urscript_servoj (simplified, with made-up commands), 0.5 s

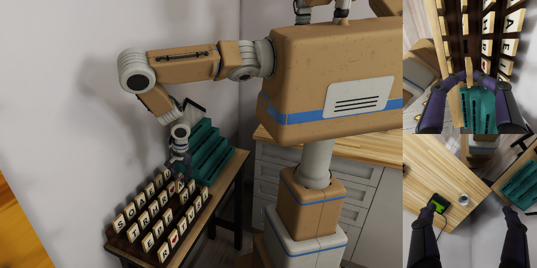R joints 126 3 -107 79 -84 38 73, 397 -101 1304, 0 0 -100, 0 100 0, 126, tips 0 -74 146, 0 74 147. L joints 45 101 -109 129 -24 -34 -30, 100 497 979, 9 11 -99, 61 78 14, 7, tips 0 12 146, 0 -12 146. Torso joints 716. Base. Camera -705 515 1646, 85 -12 -51, -18 -98 -6
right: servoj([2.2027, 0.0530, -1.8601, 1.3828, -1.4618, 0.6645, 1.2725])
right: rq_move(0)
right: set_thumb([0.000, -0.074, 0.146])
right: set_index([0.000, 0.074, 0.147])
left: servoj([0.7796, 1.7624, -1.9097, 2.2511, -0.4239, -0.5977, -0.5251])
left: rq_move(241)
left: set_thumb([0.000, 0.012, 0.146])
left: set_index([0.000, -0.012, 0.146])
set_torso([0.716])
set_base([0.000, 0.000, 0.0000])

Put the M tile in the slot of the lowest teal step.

right: servoj([2.2032, 0.0547, -1.8582, 1.3861, -1.4619, 0.6637, 1.2747])
left: servoj([0.9255, 1.3452, -1.6735, 2.2764, -1.0765, -0.6979, 0.1395])
left: rq_move(255)
left: set_thumb([0.000, 0.002, 0.141])
left: set_index([0.000, 0.003, 0.140])
set_base([0.000, 0.000, 0.0002])
